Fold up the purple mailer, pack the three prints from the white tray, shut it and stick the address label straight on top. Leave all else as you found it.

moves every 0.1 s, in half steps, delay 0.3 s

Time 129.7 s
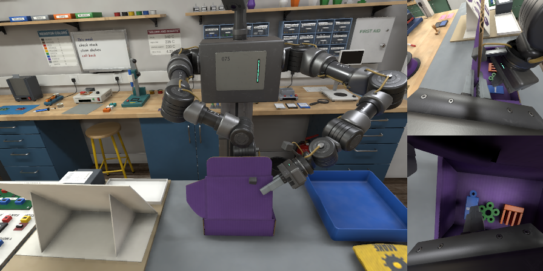C528 R537659403509595471404500472000e476567433 L541628389417555489511536593007e646564431

hold
R500500500
hold
R500500502
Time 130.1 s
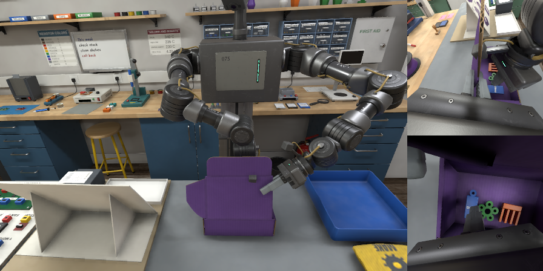C528 R537659403509595471404500472000e476567433 L541628389417555489511536593007e646564431

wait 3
R495480509 L500498498504500499500
R490460517 L499496494510500499500
R485436524e479452495 L499494490512500500500
R478426529498500500500 L499494490512500500500
R455426528494498497500
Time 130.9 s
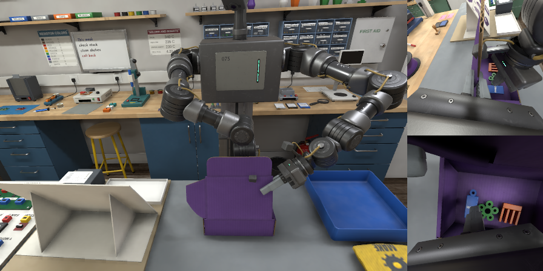C528 R536656404509595471404500472000e475564432 L541628389417555490511534593007e645564431

R429440528489496493500
R402460523485494492500
R390472519481494490500e361490531
R383482512481494490500e351498546
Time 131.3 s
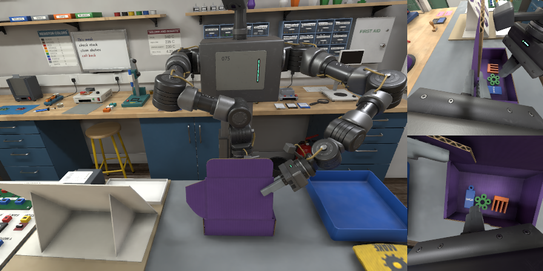C528 R530643409510594468404500471000e463555432 L541627388417556494511527595007e644563430

R384484505479494491500e347510565
R387488497479496491500e345522581
R390490490479496491500e352526598
R393490486479496493500e363530609
